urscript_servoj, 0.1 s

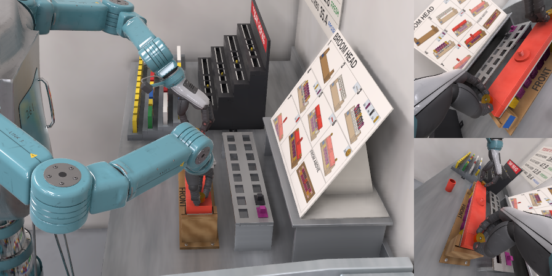R joints 81 48 -83 95 95 -52 -27, 510 -158 122, 0 -1 -100, 37 93 -1, 17, tips 15 30 124, 24 63 125, 6 61 125. L joints 79 42 -85 113 44 -70 62, 509 129 123, 0 1 -100, -97 26 0, 17, tips 15 -31 124, 24 -64 126, 7 -62 125. Torso joints 322. Base. Camera 460 -1185 899, 5 85 -52, 100 -5 2
servoj([1.4069, 0.8330, -1.4529, 1.6628, 1.6494, -0.9114, -0.4675]) # right
rq_move(209) # right
set_thumb([0.015, 0.030, 0.124]) # right
set_index([0.024, 0.063, 0.125]) # right
set_middle([0.006, 0.061, 0.125]) # right
servoj([1.3780, 0.7342, -1.4768, 1.9745, 0.7592, -1.2202, 1.0745]) # left
rq_move(209) # left
set_thumb([0.015, -0.031, 0.124]) # left
set_index([0.024, -0.064, 0.126]) # left
set_middle([0.007, -0.062, 0.125]) # left
set_torso([0.322])
set_base([0.000, 0.000, 0.0000])

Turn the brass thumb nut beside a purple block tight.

servoj([1.4247, 0.8837, -1.5048, 1.8370, 1.2709, -0.8486, 0.1716]) # right
rq_move(248) # right
set_thumb([0.016, 0.040, 0.121]) # right
set_index([0.023, 0.057, 0.123]) # right
set_middle([0.006, 0.055, 0.123]) # right
servoj([1.4217, 0.7971, -1.5092, 1.9051, 1.0093, -0.9571, 0.6045]) # left
rq_move(249) # left
set_thumb([0.016, -0.045, 0.120]) # left
set_index([0.023, -0.056, 0.123]) # left
set_middle([0.007, -0.055, 0.122]) # left
